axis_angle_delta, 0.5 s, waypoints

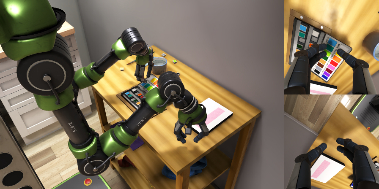R 424 -378 62, 0 0 -100, -65 76 0, 25, tips 0 -21 145, 12 21 147, -12 20 147. L 528 5 63, 0 0 -100, 95 32 0, 26, tips 0 22 145, 12 -21 146, -12 -20 147. Base. Camera -32 -770 771, 43 63 -65, 79 -61 -6

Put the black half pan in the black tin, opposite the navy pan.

right position: 0.0 0.0 0.0; thumb: 0.0 -0.1 0.0; index: 0.0 0.0 0.0; middle: 0.0 0.0 0.0
left position: 12.5 -1.5 -0.5; rotation: -0.02 -0.02 -1.00 16.9; gripper: 2.5; thumb: 0.0 0.0 0.0; index: 0.0 0.0 0.0; middle: 0.0 0.0 0.0
base: 0.0 0.0 0.0
